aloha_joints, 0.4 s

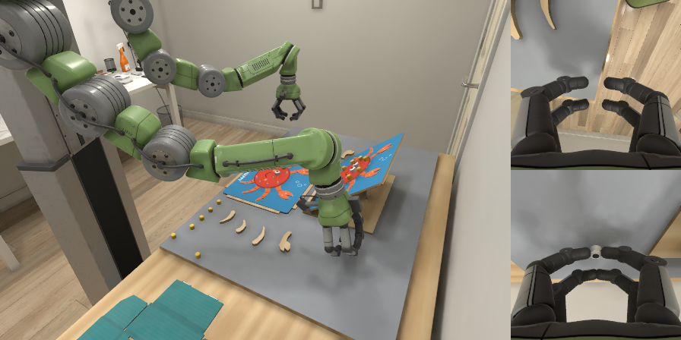R joints -1 34 6 60 144 96 82, 701 -212 45, 33 -12 -94, 34 94 0, 11, tips 18 -13 130, 18 14 130, -18 6 130, -18 -5 131. L joints 31 14 39 53 131 133 88, 514 456 74, 1 0 -100, -98 21 -1, 19, tips 18 17 131, 18 -17 131, -18 -17 130, -18 17 130. Torso joints 750. Base. Camera 606 -741 580, -17 83 -53, 98 16 -6
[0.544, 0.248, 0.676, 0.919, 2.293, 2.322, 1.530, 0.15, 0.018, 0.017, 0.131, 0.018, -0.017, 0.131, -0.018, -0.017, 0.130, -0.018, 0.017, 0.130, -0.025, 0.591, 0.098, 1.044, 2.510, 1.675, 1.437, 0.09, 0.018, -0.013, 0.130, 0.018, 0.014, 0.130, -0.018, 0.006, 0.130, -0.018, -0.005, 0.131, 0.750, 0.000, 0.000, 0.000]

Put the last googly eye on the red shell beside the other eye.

[0.543, 0.249, 0.674, 0.918, 2.294, 2.321, 1.531, 0.15, 0.018, 0.017, 0.131, 0.018, -0.017, 0.130, -0.018, -0.018, 0.130, -0.018, 0.016, 0.130, -0.144, 0.291, 0.235, 1.362, 2.429, 1.878, 1.293, 0.00, 0.018, -0.008, 0.127, 0.018, 0.006, 0.125, -0.018, -0.002, 0.125, -0.018, 0.004, 0.125, 0.750, 0.000, 0.000, 0.000]
